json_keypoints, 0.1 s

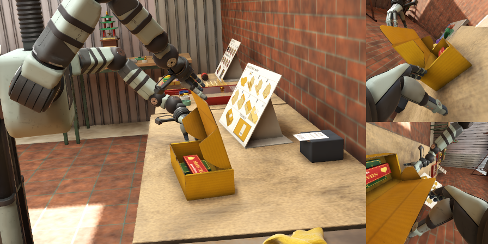R 517 3 273, 67 1 -74, 2 100 3, 81, tips 12 -10 103, 17 89 104, 4 90 105, -11 90 102. L 516 213 59, 15 -46 -87, -24 84 -49, 81, tips 13 11 103, 17 -89 104, 3 -92 105, -11 -90 102. Base. Camera 261 -1328 537, 14 96 -25, 98 -16 -7
{"right": {"points": [436.6, 1.8, 361.5, 515.9, -47.4, 270.8, 518.2, 53.1, 274.2], "thumb": [11.5, -10.3, 103.2], "index": [16.7, 89.5, 104.0], "middle": [3.8, 89.6, 105.5], "ring": [-10.6, 90.3, 102.1]}, "left": {"points": [498.1, 268.2, 164.1, 503.8, 255.0, 34.8, 527.6, 170.3, 83.6], "thumb": [12.5, 10.5, 103.2], "index": [17.2, -88.8, 104.0], "middle": [3.3, -91.9, 104.7], "ring": [-10.5, -90.4, 102.5]}, "base": [0.0, 0.0, 0.000]}

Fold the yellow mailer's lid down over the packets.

{"right": {"points": [406.7, 2.7, 343.5, 485.4, -47.0, 252.6, 487.7, 53.5, 255.2], "thumb": [13.4, -10.7, 102.9], "index": [17.9, 89.8, 104.0], "middle": [3.7, 89.6, 105.5], "ring": [-10.7, 90.9, 101.3]}, "left": {"points": [498.6, 266.5, 159.1, 503.6, 252.0, 31.3, 526.1, 172.9, 75.1], "thumb": [12.6, 10.7, 103.2], "index": [17.0, -89.4, 104.1], "middle": [3.3, -83.2, 106.6]}}
